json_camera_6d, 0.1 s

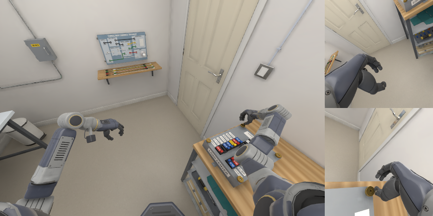R 566 97 753, 1 73 69, 13 -68 72, 24, tips 12 33 122, 23 71 125, 6 72 125, -10 40 66, -21 39 59. L -262 157 613, 0 73 68, -75 45 -48, 35, tips 15 -22 125, 24 -72 125, 6 -72 125, -10 -41 66, -21 -39 59. Base. Head -3 43. Camera 672, 0 -73 -68
{"right": {"position": [0.566, 0.097, 0.753], "rotation": [-0.991, -0.086, 0.098, 0.130, -0.681, 0.721], "gripper": 0.024, "thumb": [0.012, 0.033, 0.122], "index": [0.023, 0.071, 0.125], "middle": [0.006, 0.072, 0.125], "ring": [-0.010, 0.040, 0.066], "little": [-0.021, 0.039, 0.059]}, "left": {"position": [-0.262, 0.157, 0.613], "rotation": [0.661, 0.514, -0.547, -0.750, 0.451, -0.484], "gripper": 0.035, "thumb": [0.015, -0.022, 0.125], "index": [0.024, -0.072, 0.125], "middle": [0.006, -0.072, 0.125], "ring": [-0.010, -0.041, 0.066], "little": [-0.021, -0.039, 0.059]}, "base": [0.000, 0.000, 0.000], "head": [-0.051, 0.749]}

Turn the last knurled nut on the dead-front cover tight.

{"right": {"position": [0.560, 0.106, 0.746], "rotation": [-0.992, -0.085, 0.095, 0.128, -0.678, 0.724], "gripper": 0.036, "thumb": [0.012, 0.020, 0.124], "index": [0.023, 0.071, 0.125], "middle": [0.006, 0.072, 0.125], "ring": [-0.010, 0.040, 0.066], "little": [-0.021, 0.039, 0.059]}, "left": {"position": [-0.263, 0.158, 0.613], "rotation": [0.661, 0.514, -0.546, -0.750, 0.452, -0.483], "gripper": 0.035, "thumb": [0.015, -0.021, 0.125], "index": [0.024, -0.072, 0.125], "middle": [0.006, -0.072, 0.126], "ring": [-0.010, -0.041, 0.065], "little": [-0.021, -0.039, 0.059]}, "base": [0.000, 0.000, 0.000], "head": [-0.051, 0.749]}
